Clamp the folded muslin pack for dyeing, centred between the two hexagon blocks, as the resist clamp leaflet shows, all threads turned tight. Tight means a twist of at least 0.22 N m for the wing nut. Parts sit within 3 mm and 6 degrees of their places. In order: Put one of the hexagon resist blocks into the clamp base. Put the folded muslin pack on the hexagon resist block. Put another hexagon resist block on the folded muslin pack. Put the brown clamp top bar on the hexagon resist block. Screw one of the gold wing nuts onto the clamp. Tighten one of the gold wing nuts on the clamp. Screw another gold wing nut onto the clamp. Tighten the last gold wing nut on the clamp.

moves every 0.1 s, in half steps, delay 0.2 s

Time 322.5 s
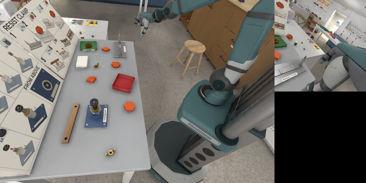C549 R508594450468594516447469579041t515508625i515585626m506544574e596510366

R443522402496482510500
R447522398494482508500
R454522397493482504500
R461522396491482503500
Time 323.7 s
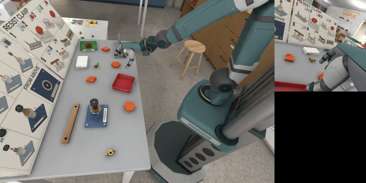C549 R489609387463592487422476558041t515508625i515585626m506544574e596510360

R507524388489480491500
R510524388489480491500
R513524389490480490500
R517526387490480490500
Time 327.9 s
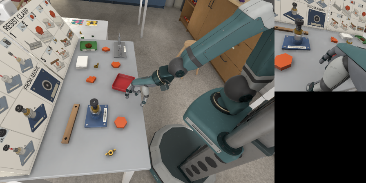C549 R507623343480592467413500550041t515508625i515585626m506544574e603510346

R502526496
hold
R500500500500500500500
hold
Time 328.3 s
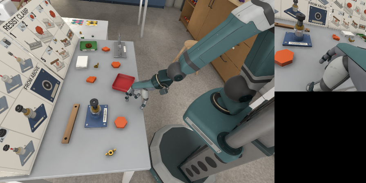C549 R508627342481592467413500550041t515508625i515585626m506544574e599511346

R499496499
R497476494499500501500
R492456483496500504500
R477456458490500507500
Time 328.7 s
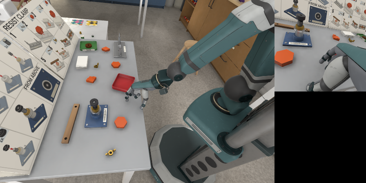C549 R507626342480592466413500550041t515508625i515585626m506544574e601511346

R462470434483502511500
R454492420478502512500
R457510420477502511500
R469528438483500508500
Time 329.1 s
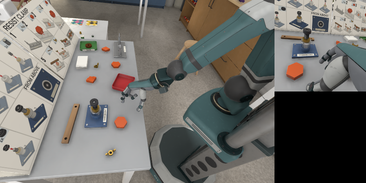C549 R500619330474587457414499550041t515508625i515585626m506544574e600511344

R483536461490500504500
R495524483
R499508496499500501500
hold
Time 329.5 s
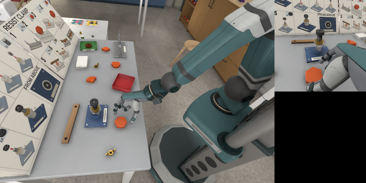C549 R496624321471582450414501551041t515508625i515585626m506544574e591513342

hold
R499502499
R497506497499500501500
R494510497
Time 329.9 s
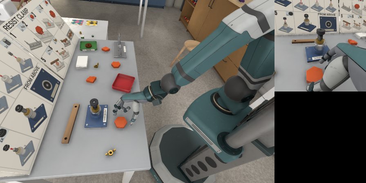C549 R495625321471582450414500551041t515508625i515585626m506544574e590514342

R493510498
R493510498
R494510500
R496510498499500501500
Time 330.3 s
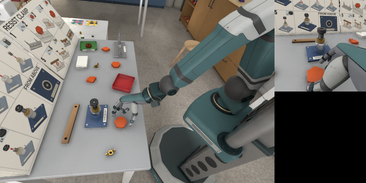C549 R494627321471581450414500551041t515508625i515585626m506544574e587515341

R496510498
R497510500
R499510501
R500510500t500503500i500496500
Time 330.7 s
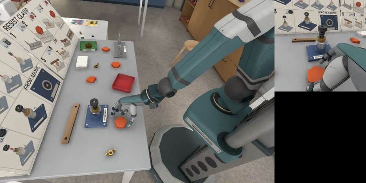C549 R493629320470581450414500551041t515508625i515585626m506544574e585516341

R500512500
R500510500i500496500
Rt500503500i500496500
Rt500503500i500495500
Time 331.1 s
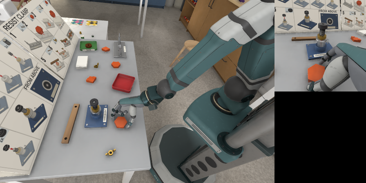C549 R493631320470581450414500551037t515511625i515581626m506544574e583517341

Rt500503500i500495500
Rt500503500i500494500
Rt500504500i500494500
Rt500504500i500497500
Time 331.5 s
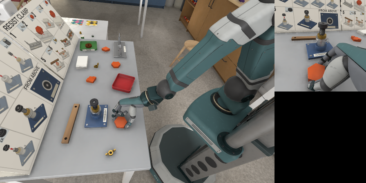C549 R493631320470581450414500551031t515514625i515576626m506544574e583517341

Rt500503499i500496499
Rt501507499i501492498m500500497
Rt501510499i501489498
R500498500t501511499m500500497
Rt501512498i501489498m500500497
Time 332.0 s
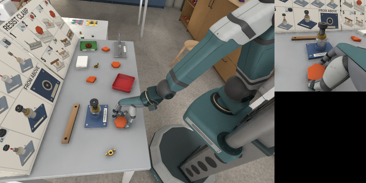C549 R493631320470581450414500551029t515514624i515573625m506544573e583517341

Rm500500497
Rt500511499m500500497
hold
Rm500500497
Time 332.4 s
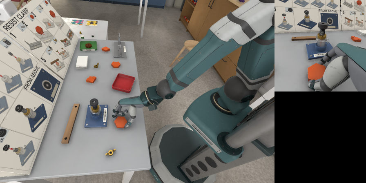C549 R493631320470581449414500551029t515515624i515573625m506544569e583517341

R500500500503498500500
R500500500507494496500m500500497
R499500499514488492500
R497498497520482489500m500501498
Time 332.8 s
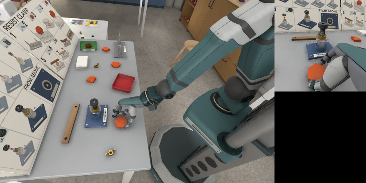C549 R493631320471582450413499550029t515515624i515573625m506544566e583517341

R497498497524478488500
R496498496526474489500
R496498496526474492500
R497498497524472494500
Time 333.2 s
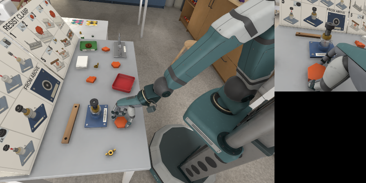C549 R493631320483590460407500538029t515515624i515573625m506545564e584516341

R499498496524472494500
R499500496524472494500
R497500494524470496500
R499500496523470498500
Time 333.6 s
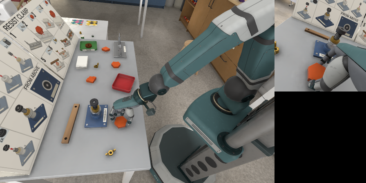C549 R493631320495597474402499518029t515515624i515573625m506545564e583516340

R499498496521470499500
R500500494523470501500
R500500494521468502500
R502500496521470502500
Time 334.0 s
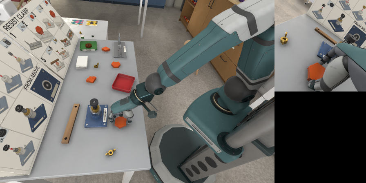C549 R493631320500600490400500497029t515515624i515573625m506545564e583517339

R502500496521470505500
R502500496521470505500
R502502496521470508500
R502502496521470508500
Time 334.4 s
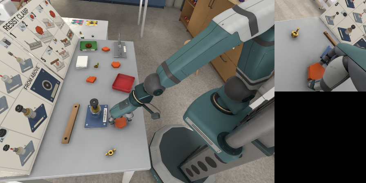C549 R493631319498600506403499474029t515515624i515573625m506545564e583517339

R503502497521470508500
R504500496521470510500
R504500496520470512500
R503502497520472512500
